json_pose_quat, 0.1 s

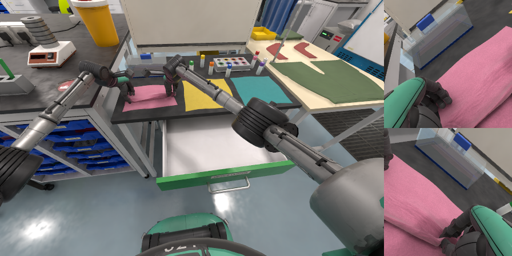R 707 21 838, 0 5 -100, 99 11 1, 0, tips 17 48 121, 22 57 127, 4 64 124, -12 55 122, -28 87 110. L 708 213 837, 1 -5 -100, -100 7 -2, 46, tips 15 -16 124, 21 -77 125, 4 -78 125, -12 -78 121, -27 -80 109. Base. Head -8 42. Camera 154 -11 1249, 61 -10 -78, -14 -99 2
{"right": {"position": [0.707, 0.021, 0.838], "rotation": [0.016, -0.665, -0.746, -0.020], "gripper": 0.000, "thumb": [0.017, 0.048, 0.121], "index": [0.022, 0.057, 0.127], "middle": [0.004, 0.064, 0.124], "ring": [-0.012, 0.055, 0.122], "little": [-0.028, 0.087, 0.110]}, "left": {"position": [0.708, 0.213, 0.837], "rotation": [0.013, 0.680, -0.733, 0.024], "gripper": 0.046, "thumb": [0.015, -0.016, 0.124], "index": [0.021, -0.077, 0.125], "middle": [0.004, -0.078, 0.125], "ring": [-0.012, -0.078, 0.121], "little": [-0.027, -0.080, 0.109]}, "base": [0.000, 0.000, 0.000], "head": [-0.138, 0.733]}

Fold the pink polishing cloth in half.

{"right": {"position": [0.707, 0.021, 0.836], "thumb": [0.021, 0.077, 0.102], "index": [0.018, 0.027, 0.113], "middle": [0.004, 0.057, 0.121], "little": [-0.028, 0.088, 0.110]}, "left": {"position": [0.708, 0.213, 0.835], "rotation": [0.012, 0.679, -0.734, 0.024], "thumb": [0.015, -0.016, 0.125], "little": [-0.028, -0.080, 0.110]}}
